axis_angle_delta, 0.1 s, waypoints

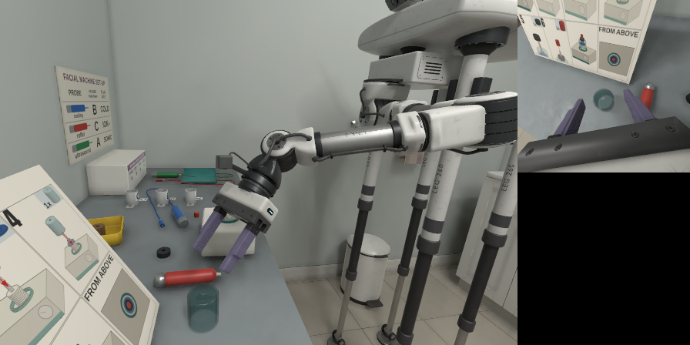R 772 332 117, 59 37 -72, 54 -84 0, 70. Base. Camera 791 715 367, -22 -94 -26, -98 21 5

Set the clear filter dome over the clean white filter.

position: 0.3 1.1 -1.9; rotation: 0.13 0.10 0.99 0.7; gripper: 7.0
base: 0.0 0.0 0.0
